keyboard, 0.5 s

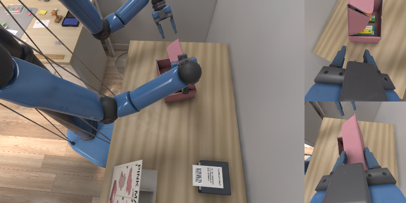R 92 641 506, -1 70 72, 98 -14 15, 56. L 52 690 740, 34 72 -61, -94 32 -15, 56. Base. Camera 1591, -5 89 45, 100 5 0

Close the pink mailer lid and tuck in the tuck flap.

R> a33 f31 s3 k3 e1 l12 x1 L> a9 w7 i1 l3
